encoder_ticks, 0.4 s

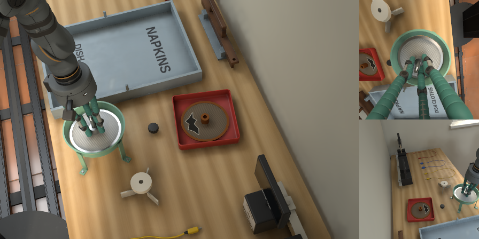R joints 54 -103 51 120 -41 17 -36, 390 73 104, 9 -13 -99, -89 -45 -2, 24. Torso joints 867. Camera 452 -657 1187, 12 53 -84, 96 -28 -4
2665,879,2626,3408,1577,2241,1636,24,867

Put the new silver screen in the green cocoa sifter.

2678,866,2636,3399,1566,2238,1649,16,867
